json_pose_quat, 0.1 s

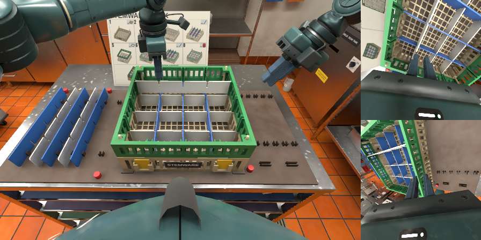R 519 -246 214, 1 50 -86, -1 -86 -50, 15. L 591 67 188, 1 0 -100, -98 -17 -1, 15. Base. Head 0 48. Camera 108 -1 503, 67 0 -74, 0 -100 0
{"right": {"position": [0.519, -0.246, 0.214], "rotation": [0.261, -0.965, 0.004, -0.002], "gripper": 0.015}, "left": {"position": [0.591, 0.067, 0.188], "rotation": [0.002, -0.766, 0.642, -0.003], "gripper": 0.015}, "base": [0.000, 0.000, 0.000], "head": [-0.001, 0.839]}

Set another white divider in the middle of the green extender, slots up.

{"right": {"position": [0.519, -0.245, 0.214], "rotation": [0.260, -0.965, 0.004, -0.002]}, "left": {"position": [0.571, 0.117, 0.186], "rotation": [0.001, -0.840, 0.542, -0.001]}, "head": [0.000, 0.837]}
